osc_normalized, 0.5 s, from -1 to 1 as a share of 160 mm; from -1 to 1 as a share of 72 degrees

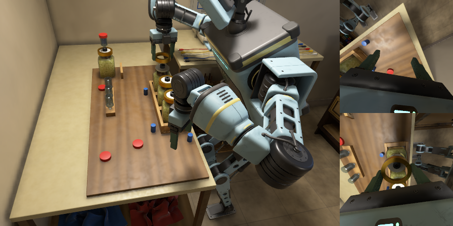R 377 -160 219, 1 0 -100, -99 -16 -1, 74. L 403 293 161, 0 1 -100, 70 72 1, 86. Base. Camera 595 833 735, -20 -74 -64, -97 22 5

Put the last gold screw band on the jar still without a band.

[0.002, 0.002, -0.062, 0.000, 0.000, 0.000, -0.10, 0.000, 0.000, 0.000, 0.000, 0.000, 0.000, -0.57, 0.000, 0.000, 0.000]
